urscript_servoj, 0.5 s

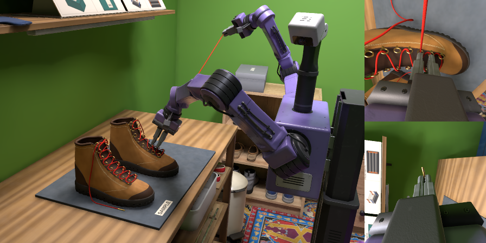R joints 154 72 89 108 -64 -128 152, 429 -421 501, 83 -40 -40, -52 -29 -80, 3. L joints 139 19 48 101 -52 -65 -5, 558 77 124, 42 1 -91, -91 -2 -42, 12. Torso joints 602. Base. Camera 58 1267 671, 30 -89 -34, -94 -33 4
servoj([2.6840, 1.2492, 1.5486, 1.8826, -1.1239, -2.2321, 2.6518]) # right
rq_move(247) # right
servoj([2.4320, 0.3320, 0.8317, 1.7596, -0.9067, -1.1270, -0.0884]) # left
rq_move(222) # left
set_torso([0.602])
set_base([0.000, 0.000, 0.0000])

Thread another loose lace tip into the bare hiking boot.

servoj([2.6897, 1.2493, 1.5527, 1.8613, -1.1233, -2.2328, 2.6288]) # right
rq_move(255) # right
set_base([0.000, 0.000, -0.0001])
